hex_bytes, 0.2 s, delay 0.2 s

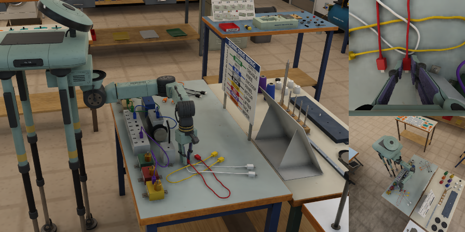R 67 1039 1478, 3 100 -6, -85 0 -52, 18. Base. Camera 1060, 1 49 87, 100 -1 0

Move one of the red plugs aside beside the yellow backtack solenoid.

84F85F70A80D7FE70BEE0800800800
